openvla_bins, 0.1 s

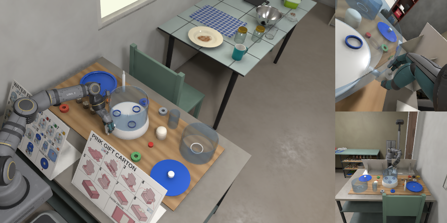R -299 77 1489, -12 65 75, 62 64 -46, 38, tips 12 14 104, 20 64 105, 5 65 105. Base. Camera 1317, 11 -65 -75

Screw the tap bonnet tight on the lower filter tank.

128 128 128 131 109 106 120 128 128 128 128 128 128 128 128 128 128 128 128
